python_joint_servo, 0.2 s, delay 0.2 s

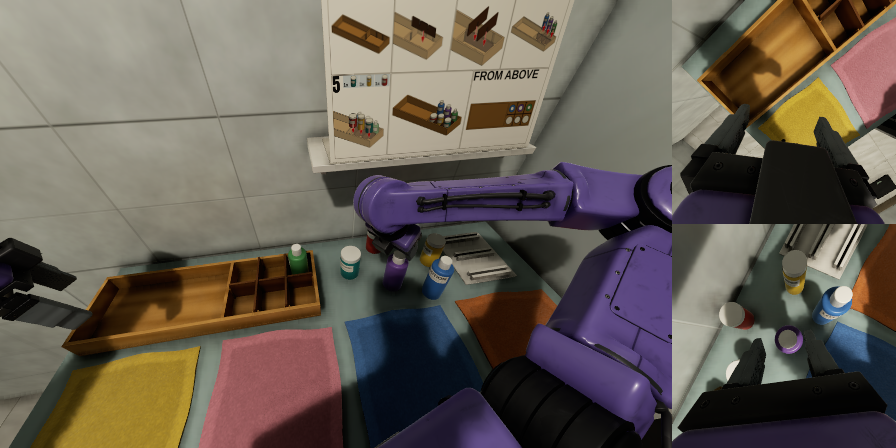R joints 153 62 42 134 -45 -123 -11, 397 -321 959, 19 -46 -87, -93 -37 0, 55. L joints 152 57 41 102 -24 -94 -5, 491 274 1013, 11 -24 -97, -90 -43 0, 94. Torso joints 634. Base. Head -25 42. Camera 126 -36 1357, 67 -31 -67, -42 -91 0
right.servo_j([2.673, 1.082, 0.738, 2.335, -0.787, -2.150, -0.194])
right.gripper.move(0.055)
left.servo_j([2.652, 0.997, 0.715, 1.789, -0.412, -1.643, -0.093])
left.gripper.move(0.094)
torso.move(0.634)
base.move(0.000, 0.000, 0.000)
head.move(-0.436, 0.732)

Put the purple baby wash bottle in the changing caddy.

right.servo_j([2.621, 1.135, 0.683, 2.354, -0.907, -2.117, -0.184])
right.gripper.move(0.056)
left.servo_j([2.653, 0.996, 0.715, 1.790, -0.413, -1.643, -0.091])
